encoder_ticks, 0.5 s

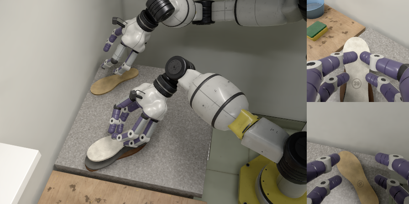R joints 53 47 -29 106 37 -101 136, 852 -568 138, 59 -22 -78, -35 -94 1, 81, tips 29 -53 235, 29 53 235, -29 53 234, -29 -53 234. L joints 87 -13 -87 59 -144 83 -8, 937 -208 97, 76 9 -65, 12 -99 0, 4, tips 29 16 231, 29 -13 230, -29 -33 235, -29 32 236. Torso joints 587. Camera 1041 451 1100, -22 -59 -78, -93 37 -1
2648,2582,1715,3251,2470,903,3592,81,29,-53,235,29,53,235,-29,53,234,-29,-53,234,3034,1895,1054,2723,415,2990,1959,4,29,16,231,29,-13,230,-29,-33,235,-29,32,236,587

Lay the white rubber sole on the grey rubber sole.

2648,2582,1717,3252,2472,904,3591,81,29,-53,235,29,53,235,-29,54,234,-29,-54,234,3018,1898,1042,2713,401,2965,1965,3,29,16,232,29,-12,230,-29,-15,229,-29,13,230,586
